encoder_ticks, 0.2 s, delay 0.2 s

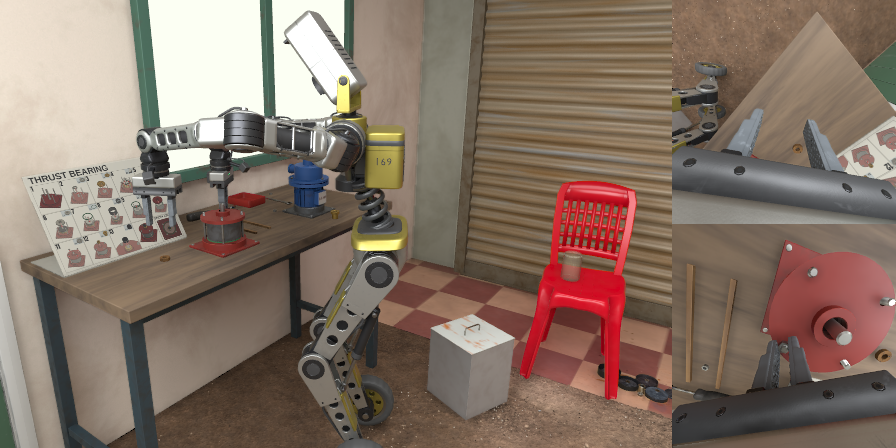R joints 85 20 -88 90 -95 90 -112, 453 -41 118, 0 0 -100, -3 100 0, 12. L joints 115 51 -122 84 -73 81 -63, 498 331 180, 0 0 -100, 100 -1 0, 51. Torso joints 399. Base. Camera -91 1579 591, 10 -95 -31, -99 -11 0
3016,2275,1043,3071,971,3070,778,12,3362,2630,663,3003,1217,2966,1326,51,399,0,0,2048

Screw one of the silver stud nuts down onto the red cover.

3002,2274,1060,3069,958,3082,1401,9,3362,2630,663,3003,1217,2966,1326,51,399,0,0,2048
